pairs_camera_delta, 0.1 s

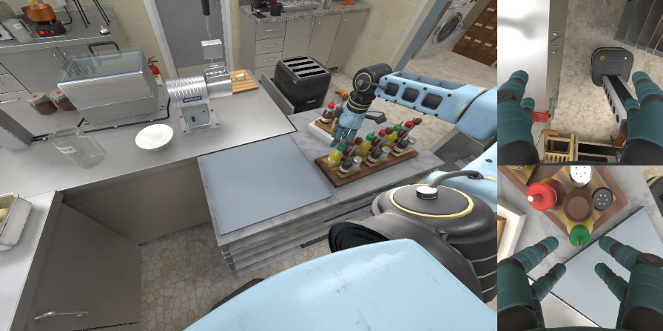R 323 -91 652, 0 61 79, -34 74 -58, 44, tips 19 -32 131, 19 29 131, -19 26 131, -19 -26 131. L -464 148 207, 0 61 79, 87 -39 31, 112, tips 19 66 131, 19 -66 131, -19 -66 131, -19 66 131. Base. Head -30 52. Camera 612, 0 -61 -79

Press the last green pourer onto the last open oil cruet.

R: position x=-5 y=-19 z=-25 grip=+24 thumb thumb_x=+0 thumb_y=-11 thumb_z=+0 index index_x=+0 index_y=+14 index_z=+0 middle middle_x=+0 middle_y=+16 middle_z=-1 ring ring_x=+0 ring_y=-16 ring_z=-1 | L: position x=+0 y=+0 z=+0 | head pan=+0.1 tilt=+0.0
